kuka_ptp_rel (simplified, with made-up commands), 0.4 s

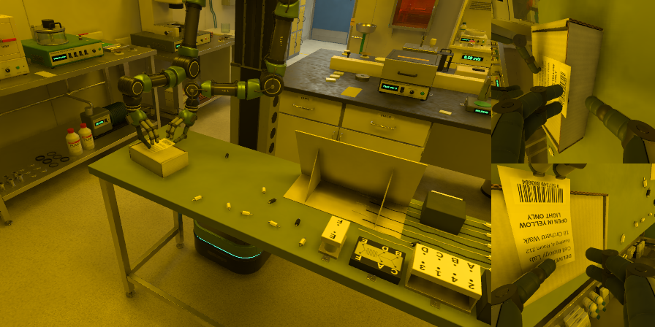R joints -2 8 88 0 -96 -83, 526 -121 953, 6 63 -77, 7 77 64, 36, tips 0 -30 148, 12 23 147, -12 23 146. L joints -58 -2 91 -9 -82 52, 407 -111 925, 78 -10 -61, -61 7 -79, 27, tips 0 23 145, 12 -21 147, -12 -20 146. Torso joints 793. Base. Camera 1369 829 1608, -74 -43 -52, -52 85 4

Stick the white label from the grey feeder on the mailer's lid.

R: PTP_REL {A1 -4.79, A2 -3.42, A3 4.09, A4 -7.14, A5 -2.26, A6 4.93}
R: GRIP(32.4)
R: SET_thumb({thumb_x 0.0, thumb_y 10.8, thumb_z -2.5})
L: PTP_REL {A1 6.72, A2 -9.57, A3 13.88, A4 1.02, A5 -3.18, A6 -7.35}
L: GRIP(27.8)
